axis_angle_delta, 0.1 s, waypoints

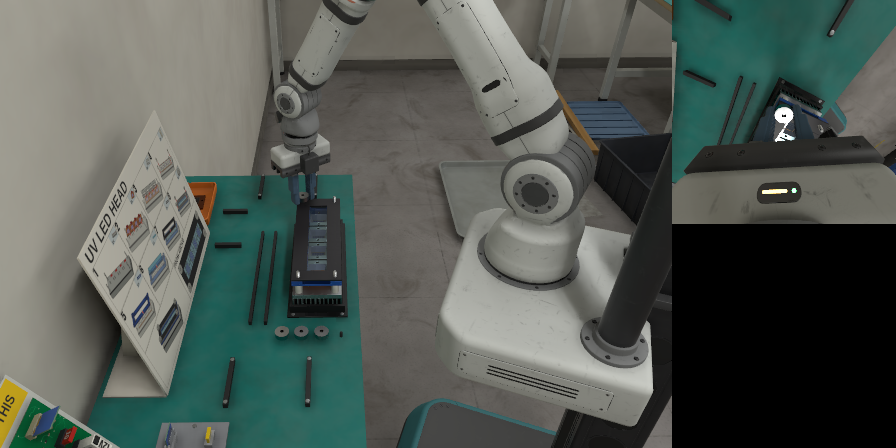R 518 -100 897, 0 0 -100, -59 -81 0, 25. Base. Camera 86 811 1600, 29 -74 -61, -93 -36 -1

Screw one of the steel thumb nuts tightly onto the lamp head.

position: 0.0 0.1 -0.1; rotation: 0.00 0.00 -1.00 41.6; gripper: 0.0
base: 0.1 0.0 0.0
